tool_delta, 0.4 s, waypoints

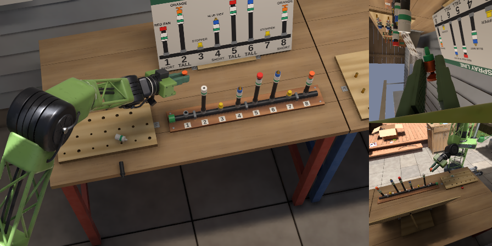R -11 1500 1044, 77 38 50, -62 31 72, 15. Base. Camera 1736, -1 87 50, 100 1 0

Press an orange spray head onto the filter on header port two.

R496451534519502541485 B500500500
